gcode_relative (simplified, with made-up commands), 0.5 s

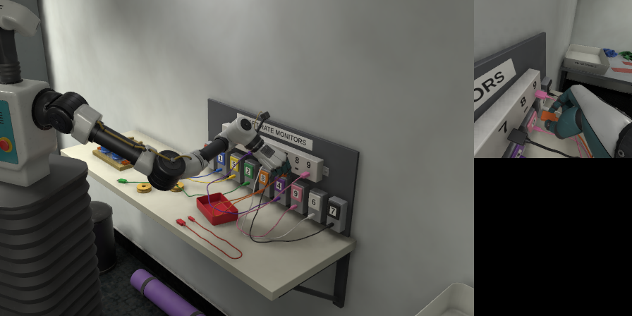R 418 -739 1065, 48 -23 -85, -44 -90 0, 5, tips 15 32 125, 17 61 126, 7 45 62, -11 43 55, -22 42 50. Base. Camera -1138 -1170 1829, 85 33 -41, 37 -93 1

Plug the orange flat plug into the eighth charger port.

G91 G1 X3.4 Y-1.6 Z-0.5 A-0.5 B-0.7 C-0.5 S0.0
M100 (index) -0.5 0.9 -0.2
